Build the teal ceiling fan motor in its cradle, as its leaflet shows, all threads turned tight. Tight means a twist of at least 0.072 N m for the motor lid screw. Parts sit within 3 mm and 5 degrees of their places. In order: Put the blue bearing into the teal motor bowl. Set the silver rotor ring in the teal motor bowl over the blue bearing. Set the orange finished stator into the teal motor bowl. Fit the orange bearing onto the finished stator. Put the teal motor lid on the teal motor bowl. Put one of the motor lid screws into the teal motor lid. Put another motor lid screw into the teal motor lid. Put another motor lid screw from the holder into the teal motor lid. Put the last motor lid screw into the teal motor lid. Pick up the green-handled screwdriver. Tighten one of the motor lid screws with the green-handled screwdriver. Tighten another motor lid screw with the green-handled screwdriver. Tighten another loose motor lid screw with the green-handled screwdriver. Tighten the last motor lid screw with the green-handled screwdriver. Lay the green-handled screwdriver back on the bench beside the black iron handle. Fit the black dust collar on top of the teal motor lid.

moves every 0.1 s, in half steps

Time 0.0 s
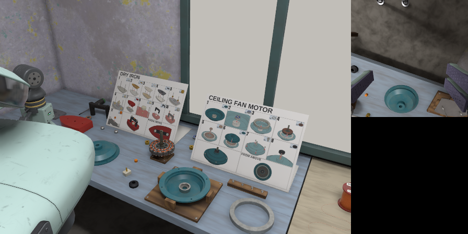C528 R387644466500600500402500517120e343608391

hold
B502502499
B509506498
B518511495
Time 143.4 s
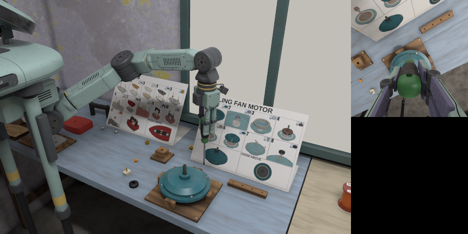C528 R526637478500600500558500418031e452595526

R504498483500390500500e506504483
R506498483500390500500e510510484
R506500483500390500500
R504498483500390500500
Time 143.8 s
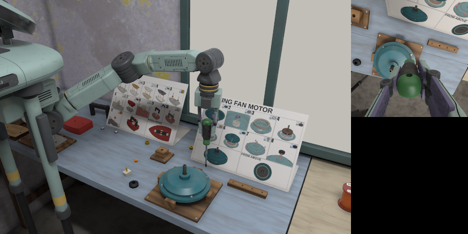C528 R528637474500600500599500483031e454596522

R504498485500404500500
R503498486500414500500
R504500491500438500500
R502500492500458500500
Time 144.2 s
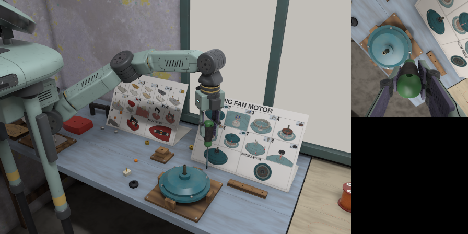C528 R528636471500600500591500541031e454594519

R500498498500480500500
R500498500
hold
R500500500500500500500
R500502500
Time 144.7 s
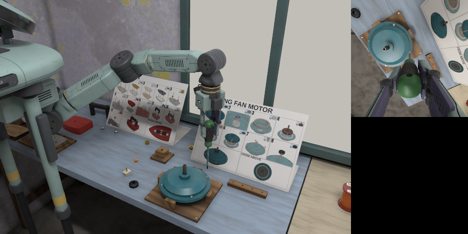C528 R528636471500600500587500549031e454594518

R500516500
R500528500
R500534500
R500532500498500500500
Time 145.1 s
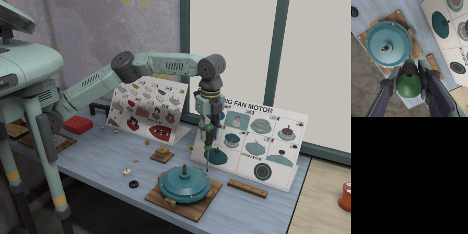C528 R528641471500600500587500549031e454595520

R500526500
R500518500
R500514500
R498514500500508500500
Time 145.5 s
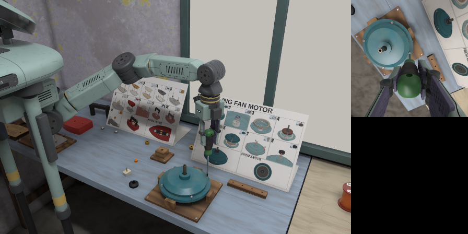C528 R528645471500600500587500549031e454597522

R500508500500546500500
R502508500500590500500
R502508500500614500500
R502508500500618500500
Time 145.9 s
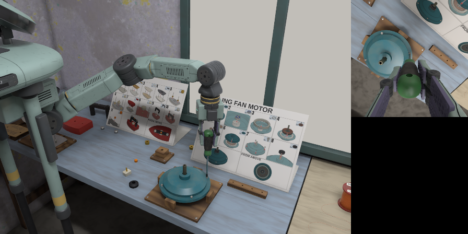C528 R528646471500600500600500500031e455599522

R502506500500618500500
R502506500498620500500
R502508500498618500500
R502508500498618500500
